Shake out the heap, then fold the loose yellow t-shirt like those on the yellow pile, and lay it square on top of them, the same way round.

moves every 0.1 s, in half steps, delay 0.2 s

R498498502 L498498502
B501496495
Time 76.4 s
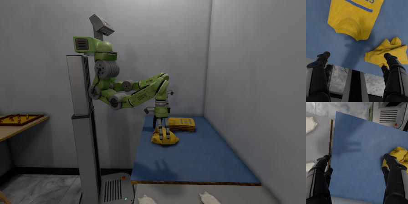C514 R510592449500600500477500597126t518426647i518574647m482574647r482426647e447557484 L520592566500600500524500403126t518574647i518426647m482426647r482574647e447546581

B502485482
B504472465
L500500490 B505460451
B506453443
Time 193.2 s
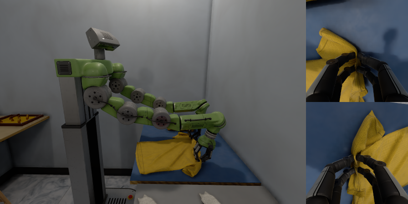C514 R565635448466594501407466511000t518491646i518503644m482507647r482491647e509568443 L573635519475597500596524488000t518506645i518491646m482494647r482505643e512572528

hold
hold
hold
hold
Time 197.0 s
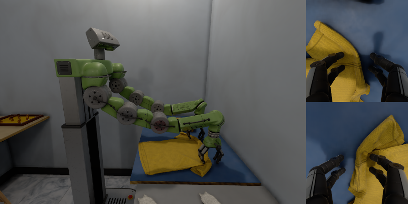C514 R580636447495600501400495495061t518461646i518538646m482539647r482462646e506577443 L578636519490600500600510500061t518538646i518461647m482461646r482539646e507581528

R498498500
hold
hold
hold
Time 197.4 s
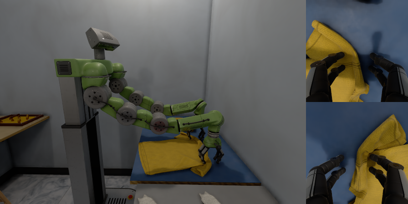C514 R581636447496600501400496494061t518462646i518538646m482538647r482462646e506577443 L578636519491600500600509500061t518538646i518461647m482462646r482538646e507581528

hold
hold
R498496500
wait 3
R494488500500500498500t500505500i500495500m500495500r500505500 L496486500500500498500t500495500i500505500m500505500r500495500
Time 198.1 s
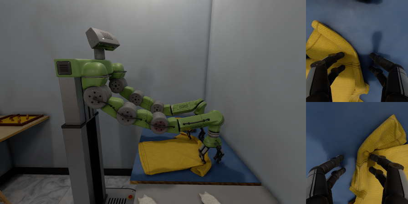C514 R581636447496600501400496495061t518462646i518538646m482538647r482462646e506576443 L578636519491600500600509500061t518538646i518461647m482462646r482538646e507581528

R494476500498500494500 L496472500500502494500
R492458500498500492500m500495500 L492458502498504492500t500495500i500505500m500505500r500495500
R488446502500500490500t500504500i500495500m500495500r500505500 L488448506498504490500t500495500i500505500m500505500r500495500
R486436500500504488500t500505500i500492499m500491499r500508499 L486438510498510488500t500488497i500517496m500517496r500483496
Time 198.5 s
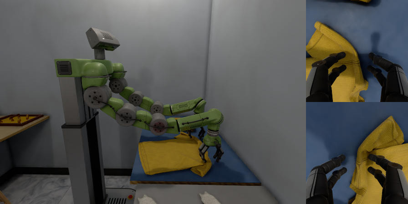C514 R581631447499600500400499495052t518466646i518534646m482534647r482466646e504579443 L578631519495600500600505498052t518534647i518466647m482466646r482534647e505583528

R480432495500508488500t500521494i500470491m500470490r500530491 L484434513496518486500t500498500i500502500m500502500r500498500
R470432489500510488500t500503500i500496500m500495500r500504500 L477436521494524486500t500489498i500515497m500515497r500485497
R460434485500512488500t500497501i500506502m500506502r500494502 L469440529494528488500t500505502i500494502m500494502r500506502
R453440482502514490500 L463446535494528490500t500504501
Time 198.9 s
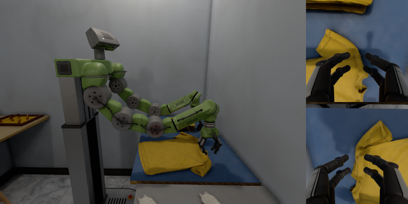C514 R577617446509600500400509499019t518480643i518515642m482515642r482485642e499582442 L576618522506600497599494487036t518527646i518474645m482474645r482526645e501586531

R447444478502514490500i500509502 L459452537494528490500
R441452474500512490500 L457456541494526490500
R439456472500512492500t500499500 L457462543494524490500
R437462472502512494500 L455468545494522490500
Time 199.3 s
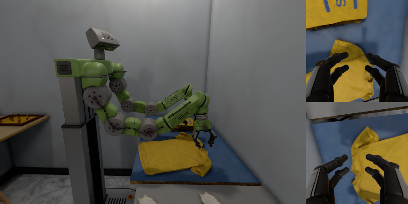C514 R567606442518598500402518509044t518470646i518530647m482530647r482470647e489584440 L568608530513599491593485468044t518530647i518470647m482470647r482530647e492583536

R435468472502512494500 L454474547496520490500
R439476472500510494500 L457480543496518492500
R447480474500508494500 L461486537496516494500
R459486479500506496500 L471492529498512496500
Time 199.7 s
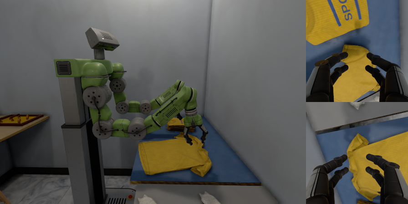C514 R554598437524597499404524517045t518469646i518530647m482530647r482470647e476582438 L559602539519597485586477455045t518531647i518470647m482470647r482530647e482582542

R472492485 L479496519500508498500
R484498493 L490498510
R494500498
L498500500500500500500
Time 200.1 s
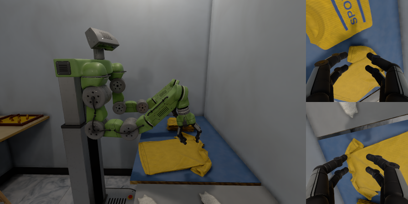C514 R548596434526596499406526520045t518469646i518530647m482530647r482470647e469582437 L554601543520597483582474449045t518531647i518470647m482470647r482530647e477581544

hold
Re492488500 Le492478500
hold
L498498500
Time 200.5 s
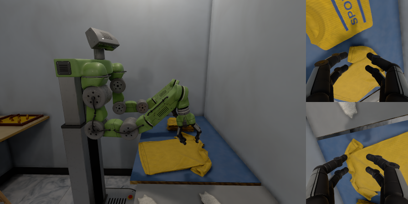C514 R548596433526597499405526520045t518469646i518530647m482530647r482470647e469581437 L554601543520597483582474449045t518531647i518470647m482470647r482530647e477581544

hold
hold
hold
R498500500
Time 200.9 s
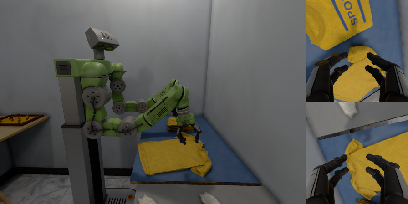C514 R548597433526597499405526520045t518469646i518530647m482530647r482470647e468580437 L554601543520597483582474449045t518531647i518470647m482470647r482530647e477581544

R500500498 L500500500
hold
hold
R498500500
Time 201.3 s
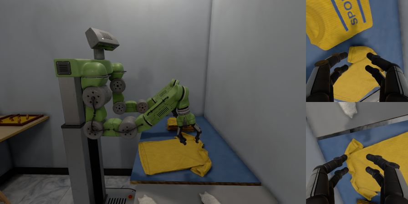C514 R548597433526597499405526520045t518469646i518530647m482530647r482470647e468580437 L555602543520597483582474449045t518531647i518470647m482470647r482530647e477582544

hold
R500500502t500505500i500495500m500494500r500505500 L500498494500498500500t500495500i500505500m500505500r500495500
R506500506 L504498486500494502500
R516502511500498502500i500495500r500505500 L513500476500490502500t500495500i500505500m500505500r500495500e514496488
R526504515500498506500t500504499i500493498m500492498r500507498 L519504465502484504500t500495499i500508498m500507498r500493498e517492483
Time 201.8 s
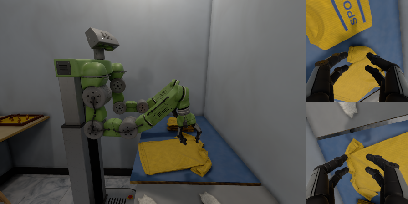C514 R549597434526597499405526520038t518473646i518527647m482527647r482473647e469580437 L555602542519597483583475451038t518527647i518473647m482473647r482527647e478581543

R533506519500496506500t500516495i500476492m500476491r500524492 L526508453502478506500t500483494i500524491m500524491r500476491e523492477
R537512521500496506500t500504499i500494498m500494498r500506498 L532512445502474506500t500495499i500508498m500508498r500492498e527492473
R539518525500496508500t500498502i500504502m500506502r500496502 L534516443504472506500t500503501i500495502m500495502r500505502e529490471
R541520527500494508500t500492503 L534518443504470506500e531488469
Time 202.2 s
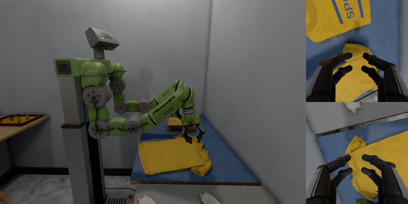C514 R556599438521598499404521517011t518484644i518512642m482510642r482488642e476578438 L561604533517598487591479464009t518515643i518489642m482489642r482511642e482580539

R539524527500494508500 L534522447502468506500
R537528527500494506500 L534524449502468506500
R537530527500494506500 L532526453502468506500
R535534525500494508500i500501500r500499500 L529528455502470506500
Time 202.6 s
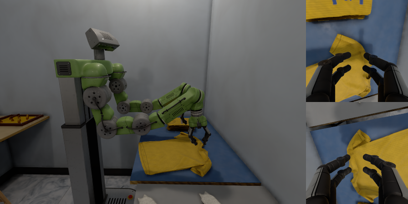C514 R565604443514599499402514513031t518476647i518523647m482523647r482477647e486576441 L569609522514599493598485485031t518524646i518477647m482476646r482524646e489578532

R533536525502496508500 L529530459502468506500
R531538525502496506500 L529532463504468508500
R531540527500494506500 L529534465502470508500
R529544527500494506500 L529534467502472506500
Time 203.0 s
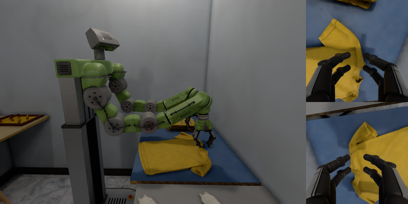C514 R572613449508600500401508510032t518476647i518524647m482524647r482476647e494576443 L575616513509600498599491508031t518524646i518477647m482476646r482524646e497577526

R527548527500494506500e530462513 L529540471502476506500e520496487
R525554527500496506500e530462513 L527544475500478508500e537476485
R517554521502496504500 L519546483498484508500
R508556510 L508548492498490504500
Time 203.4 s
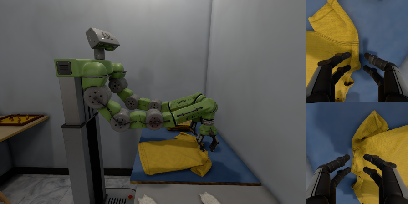C514 R579623455501600500400501505032t518476647i518524647m482524647r482476647e501570446 L582624506503600500597497526031t518524646i518477647m482476646r482524646e505574522

R502544502500498500500 L500542498500494500500
R496532500 L496532500500498500500
R496518500 L496518500
hold
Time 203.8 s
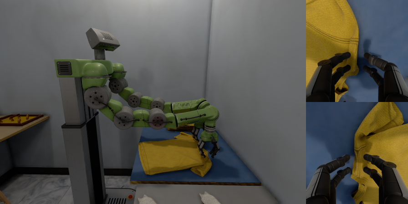C514 R580633456500600500400500504032t518476647i518524647m482524647r482476647e503572447 L583634505500600500595500531031t518524646i518477647m482476646r482524646e507573521

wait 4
L496498502
R494496500 L496496502
hold
hold
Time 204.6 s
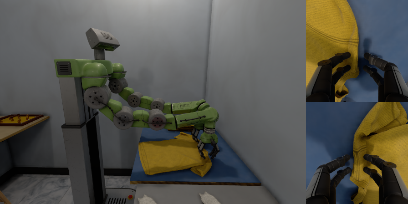C514 R580634456500600500400500504032t518476647i518524647m482524647r482476647e503573447 L583635505500600500595500531031t518524646i518477647m482476646r482524646e507574521

hold
R498500500t500505500i500495500m500494500r500505500 L496504502t500496500i500505500m500505500r500495500
L496508502
Rt500505500i500495500r500505500 Lt500496500i500505500
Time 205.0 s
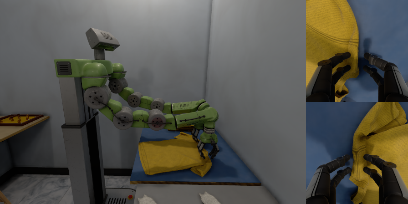C514 R580634456500600500400500504030t518477647i518523647m482523647r482477647e503573447 L583635505500600500595500531030t518523646i518477647m482477647r482523647e507574521

Rt500505500i500495500m500494500r500506500 L496500500t500496500i500505500m500505500r500495500
Rt500505500i500495500m500494500r500505500 Lt500496500i500505500m500505500r500495500
Rt500505500i500495500m500494500r500505500 Lt500496500i500505500m500505500r500495500
Rt500505500i500494500m500494500r500506500 Lt500496500i500505500m500505500r500495500
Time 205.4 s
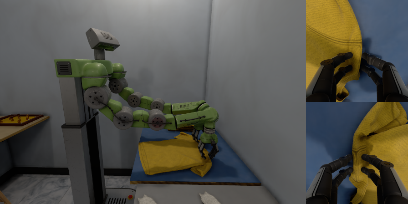C514 R580634456500600500400500504017t518484647i518517647m482516647r482483647e503573447 L583636505500600500595500531018t518518646i518483647m482483647r482517647e507574521

Rt500505500i500494500m500494500r500506500 Lt500496500i500505500m500505500r500495500
Rt500505500i500494500m500494500r500506500 Lt500496500i500505500m500505500r500495500
Rt500505500i500494500m500494500r500506500 Lt500496500i500505500m500505500r500495500
Rt500505500i500494500m500494500r500506500 Lt500496500i500505500m500505500r500495500
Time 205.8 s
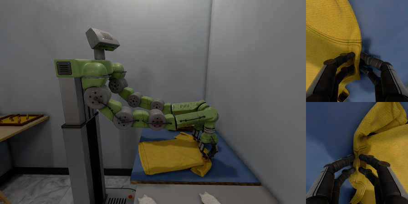C514 R580634456500600500400500504005t518490647i518511647m482509647r482490647e503573447 L583636505500600500595500531008t518513646i518489647m482488647r482512647e507574521

Rt500505500i500494499m500493499r500506499 Lt500496500i500505500m500505500r500495500
Rt500506500i500493499m500492499r500508499 Lt500496501i500506500m500505500r500495500
Rt500507499i500492498r500509498 Lt500496501i500506500m500506500r500494500
Rt500512494i500483492m500482491r500518492 Lt500495500i500507499m500507499r500493499
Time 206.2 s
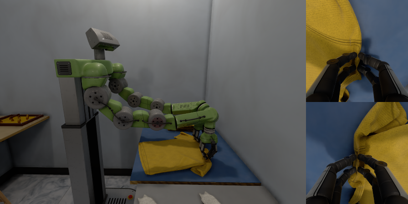C514 R580634456500600500400500504000t519493648i518509648m482507649r482491648e503573447 L583636505500600500595500531000t518509647i518493647m482491648r482508647e507574521

Rt500530481i500458471m500458469r500542470 Lt500492499m500508499r500492499
Rt500543464i500444444m500444442r500556443 Lt500495498m500507497r500494497
Rt500546459i500442435m500442433r500558434 Lt500477488i500532481m500532481r500468481
Ri500442436m500443434r500557435 Lt500462472i500551456m500551456r500449456
Lt500453458i500558433m500558434r500442434
Rt500545460i500442437m500443435r500557436
Lt500454459
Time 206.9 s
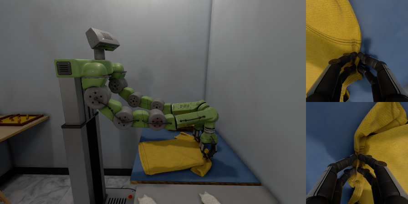C514 R580634456500600500400500504000t519494647i518509648m482506648r482492648e503573447 L583636505500600500595500531000t518507648i518493649m482492649r482508649e507574521

Rm500444436 Lt499459464i500556437m500558436r500442436
Li500556436
Rm500444437
Rr500558437 Lt500460465
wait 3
R500498500500502498500 L498498502
R504500502 L498498502500498498500
R508500502500502496500 L500498502
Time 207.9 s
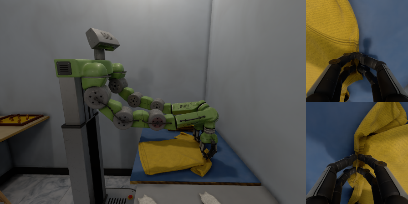C514 R580634456500600500400500504000t519493647i518508648m482505647r482492648e503573447 L583636505500600500595500531000t519502645i518494648m482493648r482507648e507574521

R512498502500502494500 L502498502500498498500
R516498503500502492500 L502498502500498498500
R518498503500502492500 L504498502500496496500
R518498503500502492500 L504498504498496496500
